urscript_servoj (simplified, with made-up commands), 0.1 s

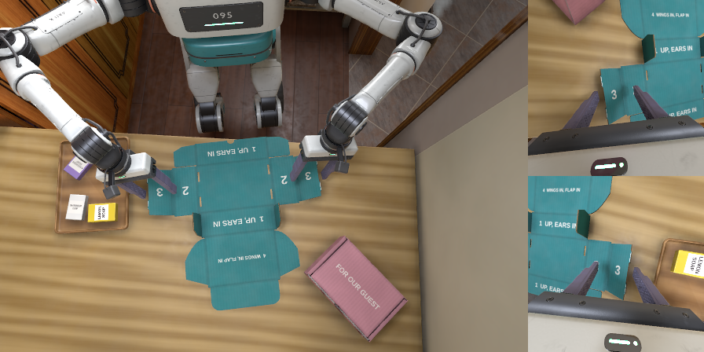R joints 111 51 -105 94 -75 72 -138, 543 -225 46, 23 24 -94, 2 -97 -24, 82. L joints 100 50 -89 98 -84 78 -128, 535 195 46, 24 -23 -94, 2 -97 25, 82. Torso joints 206. Base. Camera 736 45 983, -22 3 -98, 9 100 1
right: servoj([1.9399, 0.8962, -1.8293, 1.6489, -1.3094, 1.2502, -2.4125])
right: rq_move(91)
left: servoj([1.7433, 0.8709, -1.5530, 1.7098, -1.4655, 1.3623, -2.2377])
left: rq_move(91)
set_torso([0.206])
set_base([0.000, 0.000, 0.0000])

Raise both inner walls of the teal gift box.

right: servoj([1.9690, 0.8531, -1.8417, 1.6469, -1.2851, 1.2405, -2.3760])
left: servoj([1.7580, 0.8241, -1.5420, 1.7056, -1.4636, 1.3695, -2.1914])
